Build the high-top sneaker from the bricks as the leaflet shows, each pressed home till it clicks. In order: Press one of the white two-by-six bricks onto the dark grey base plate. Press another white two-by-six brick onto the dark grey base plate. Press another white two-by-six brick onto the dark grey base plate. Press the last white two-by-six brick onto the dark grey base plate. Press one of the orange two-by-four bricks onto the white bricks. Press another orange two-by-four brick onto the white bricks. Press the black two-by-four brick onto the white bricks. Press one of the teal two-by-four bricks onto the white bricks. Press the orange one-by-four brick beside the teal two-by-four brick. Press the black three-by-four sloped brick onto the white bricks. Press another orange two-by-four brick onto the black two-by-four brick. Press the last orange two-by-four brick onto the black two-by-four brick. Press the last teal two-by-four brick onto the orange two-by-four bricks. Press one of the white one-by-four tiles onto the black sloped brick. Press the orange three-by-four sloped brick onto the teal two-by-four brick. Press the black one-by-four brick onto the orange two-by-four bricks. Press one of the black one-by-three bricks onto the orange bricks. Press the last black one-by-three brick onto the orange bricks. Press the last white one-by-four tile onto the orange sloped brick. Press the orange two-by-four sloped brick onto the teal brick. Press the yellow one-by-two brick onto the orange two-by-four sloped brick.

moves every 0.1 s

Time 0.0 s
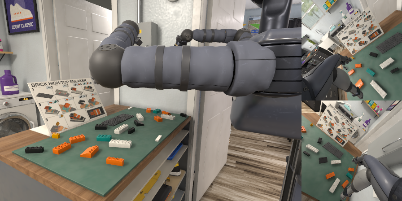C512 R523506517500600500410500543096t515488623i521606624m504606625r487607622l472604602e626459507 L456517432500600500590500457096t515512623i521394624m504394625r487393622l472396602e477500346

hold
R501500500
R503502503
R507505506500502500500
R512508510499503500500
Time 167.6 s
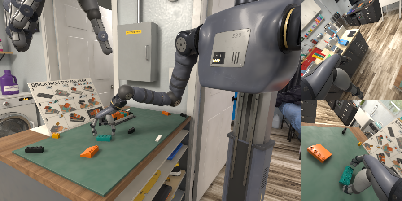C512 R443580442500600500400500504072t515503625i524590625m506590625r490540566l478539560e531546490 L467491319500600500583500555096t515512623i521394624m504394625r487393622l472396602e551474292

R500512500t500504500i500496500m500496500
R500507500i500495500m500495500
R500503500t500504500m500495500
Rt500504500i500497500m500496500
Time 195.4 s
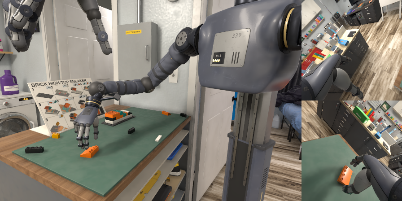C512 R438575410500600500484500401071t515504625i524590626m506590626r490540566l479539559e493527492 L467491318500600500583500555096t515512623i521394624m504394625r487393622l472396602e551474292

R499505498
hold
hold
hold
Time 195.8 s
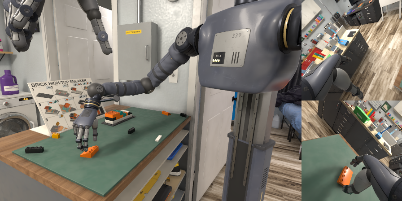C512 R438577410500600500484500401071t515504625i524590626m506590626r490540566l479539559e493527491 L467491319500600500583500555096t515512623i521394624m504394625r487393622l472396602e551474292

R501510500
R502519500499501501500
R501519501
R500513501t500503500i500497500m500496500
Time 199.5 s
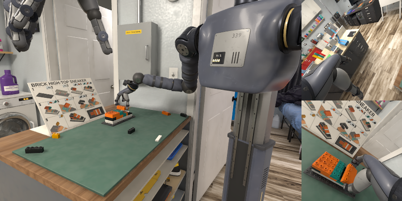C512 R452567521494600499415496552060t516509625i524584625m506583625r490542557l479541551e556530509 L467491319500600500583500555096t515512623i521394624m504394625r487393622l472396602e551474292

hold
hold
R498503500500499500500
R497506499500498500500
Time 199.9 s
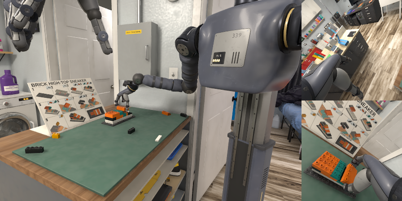C512 R452568521494600499414495551060t516509625i524584625m506583625r490542557l479541551e556530509 L467491319500600500583500555096t515512623i521394624m504394625r487393622l472396602e551474292

R497507498
R498506498
R499504499
R499501498
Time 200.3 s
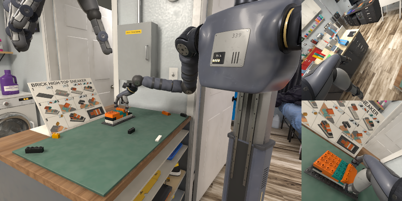C512 R451570520494600499414496550060t516509625i524584625m506583625r490542557l479541551e555530509 L467491319500600500583500555096t515512623i521394624m504394625r487393622l472396602e551474292

R499500497
R499501498
R499504499
R500506499
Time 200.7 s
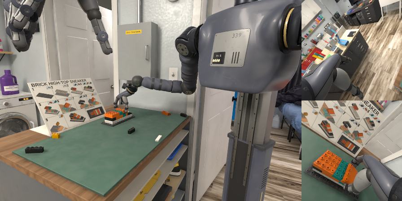C512 R450571520494600499414496550060t515509625i524584625m506583625r490542557l479541551e555531508 L467491319500600500583500555096t515512623i521394624m504394625r487393622l472396602e551474292

R499505499
R498502501
hold
R498501501
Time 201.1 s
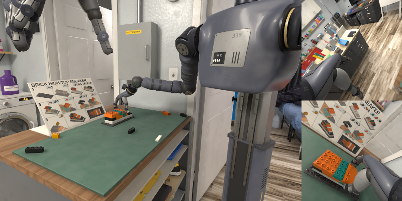C512 R450572520494600499414496550060t515509625i524583625m506583625r490542557l479541551e554531508 L467491318500600500583500555096t515512623i521394624m504394625r487393622l472396602e551474292

R498502501501500498500
R499502500501500497500
R499502500501500497500t501510500r500501499
R499502500500500497500t501507500i500497500m500496500
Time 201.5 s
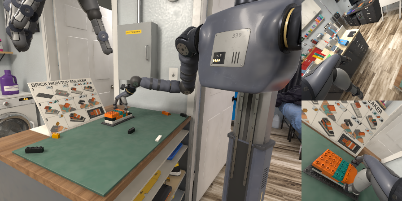C512 R449572520498600500414498550060t516509625i524583625m506583625r490543556l479541551e553531509 L467491318500600500583500555096t515512623i521394624m504394625r487393622l472396602e551474292

R500502500500500498500t500502500i500499500m500499500r500500499
R500501500t500499500i500501500m500501500r500499500
Rt500498500i500502500m500502500
R500499500t500497500i500503500m500503500
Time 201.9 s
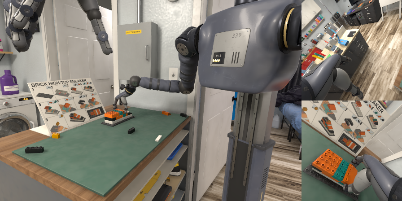C512 R449573520499600500414500550063t515507625i524585625m506585625r490542556l479541551e552531509 L467491319500600500583500555096t515512623i521394624m504394625r487393622l472396602e551474292

R500493500t500498500e500495505
R500487500t500499500i500502500m500502500r500500501l500500501
R501485499m500502500r500500503l501498502
R501486499500500499500t500503500i500496500m500496500r500498509l500498508
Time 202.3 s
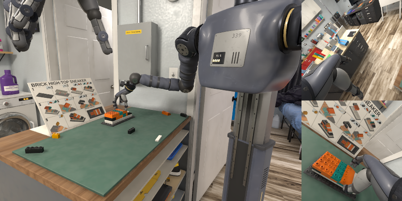C512 R450567520500600500414500550067t515505625i524587625m507587625r490542558l479540553e552529511 L467491319500600500583500555096t515512623i521394624m504394625r487393622l472396602e551474292

R501492499t500504500m500495500
R501497499i500495500r500499506
Rt499504500i500495500m500495500
R502500499t499504500i500495500m500495500
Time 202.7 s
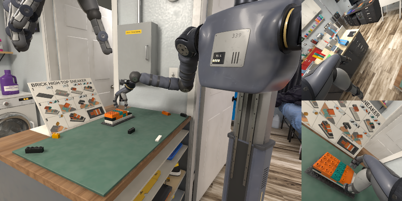C512 R450566519500600500414500550056t515510625i524581625m506581625r490540566l478539559e551528512 L467491319500600500583500555096t515512623i521394624m504394625r487393622l472396602e551474292

R502500499i500495500m500495500
R502499499t500504500i500495500m500495500
Rt500504500i500495500m500495500
Rt500504500i500495500m500495500
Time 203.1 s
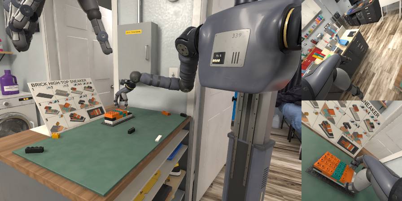C512 R451566519500600500414500550045t515514625i524575626m506575625r490540566l478539559e552528512 L467491319500600500583500555096t515512623i521394624m504394625r487393622l472396602e551474292

Rt500504500i500495500m500495500
Rt500505500i500495500m500495500
Rt500505500i500495500m500495500
Rt500505500i500494500m500495500
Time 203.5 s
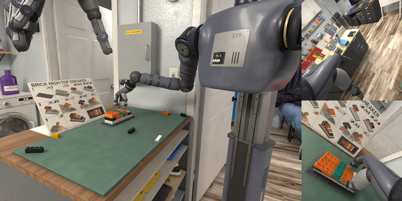C512 R451566519500600500414500550034t515520625i524568626m506568625r490540566l478539559e552528512 L467491319500600500583500555096t515512623i521394624m504394625r487393622l472396602e551474292

Rt500506500i500495500m500495500
Rt500506500i500494500m500495500
Rt500506500i500494500m500495500
Rt500506500i500494500m500495500
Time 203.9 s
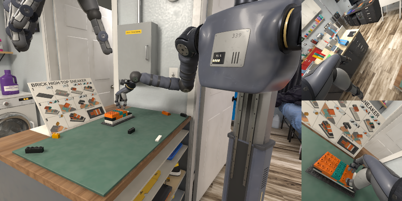C512 R451566519500600500414500550020t515526625i524561626m506562625r490540566l478539559e552528512 L467491319500600500583500555096t515512623i521394624m504394625r487393622l472396602e551474292

Rt500506500i500494500m500495500
Rt500506500i500494500m500495500
R500502500t500506500i500494500m500495500
R500505500t500506500i500494500m500495500
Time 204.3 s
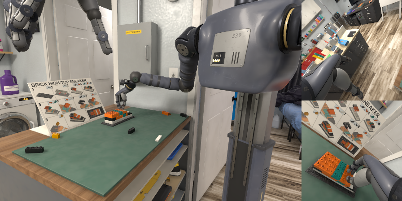C512 R451566519500600500414500550007t515533625i524554626m506556626r490540566l478539559e552528512 L467491319500600500583500555096t515512623i521394624m504394625r487393622l472396602e551474292

R501512500t500506500i500495500m500494500
R501518500t500506500m500495500
R501521500t500506500
R500525500t500504499i500499500
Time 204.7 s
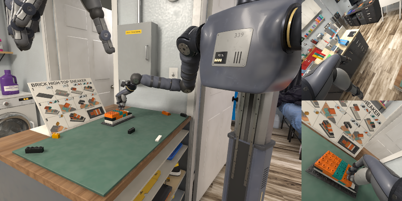C512 R451568519498600500413498550000t514537625i524550626m506551626r490540566l478539559e552529511 L469491318500600500583500555096t515512623i521394624m504394625r487393622l472396602e551474292

R500526501t501511497i499497499m499496498r500500499l501500499
hold
Rt503514496i499495498m500495498r500500498l501500498
R500522503t503515495m500497498r500500498
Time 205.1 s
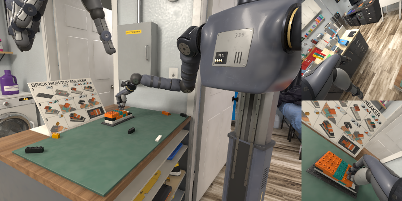C512 R451568518498600500413499550000t513538625i523547625m506548624r490540564l479539558e552530510 L469491318500600500583500555096t515512623i521394624m504394625r487393622l472396602e551474292

R501507503
R502494505t503517494i498494497m499495497r500501498l500501498
R505496511t503516494i498493497m499493497
R509504516t503516494i498495498r500501498
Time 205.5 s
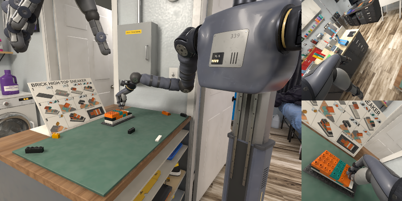C512 R451568522501600499414501550000t514542624i524547624m505549625r490541562l479540556e553529511 L466491319500600500583500555096t515512623i521394624m504394625r487393622l472396602e551474292

R510514510t503517493m500493496l500500499
R505519503t503518493i498494497
R501522500t503519492i498494497m500492495r500500499
R501527499t503520491i498494497
